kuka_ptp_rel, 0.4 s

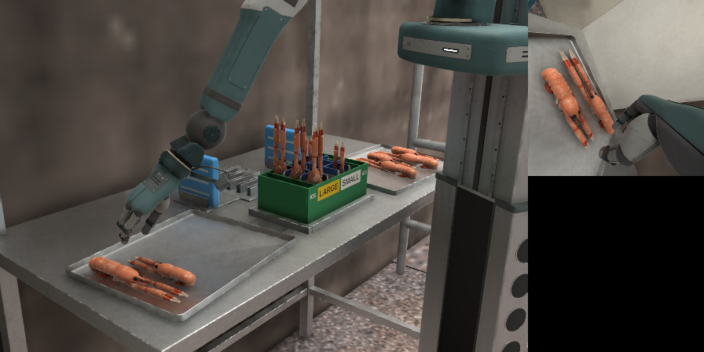R joints 1 83 67 -15 -41, 749 -17 74, 24 -40 -88, 85 52 0, 22, tips 15 21 125, 15 72 126, 6 44 74. Torso joints 916. Base. Camera 914 991 522, -37 -87 -32, -92 39 0

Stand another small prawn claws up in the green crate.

PTP_REL {A1 0.09, A2 6.36, A3 -6.15, A4 -0.31, A5 0.64}
GRIP(22.0)
